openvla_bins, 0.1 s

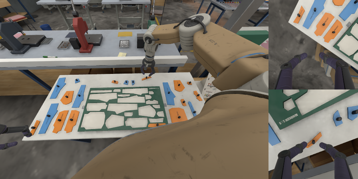R 102 -125 727, 0 57 82, -91 -34 24, 34, tips 0 -25 146, 0 25 146. L -468 204 368, 0 55 83, 78 -52 35, 33, tips 0 25 146, 0 -25 147. Base. Head -28 56. Camera 604, 0 -56 -83

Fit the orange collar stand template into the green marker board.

129 129 133 128 128 128 70 128 128 128 128 128 128 128 128 128 128 128 128 67 128 128 128 128 128 128 128 128 128 128 128
